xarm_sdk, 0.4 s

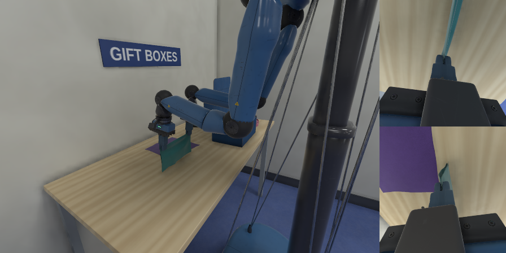R 479 2 137, 14 1 -99, -99 -3 -14, 3. L 472 216 137, 14 1 -99, -99 -3 -14, 2. Base. Camera -65 743 471, 56 -77 -31, -82 -57 -4
right.set_servo_cartesian([479.2, 2.1, 137.2, -172.1, 0.3, -88.3])
right.set_gripper_position(23)
left.set_servo_cartesian([471.8, 216.2, 136.8, -172.1, 0.3, -88.3])
left.set_gripper_position(22)
base.move(0.0, 0.0, 0.0)

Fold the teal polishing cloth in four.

right.set_servo_cartesian([479.5, 2.0, 137.0, -172.1, 0.2, -88.4])
right.set_gripper_position(36)
left.set_servo_cartesian([472.0, 216.5, 136.6, -172.0, 0.3, -88.3])
left.set_gripper_position(24)
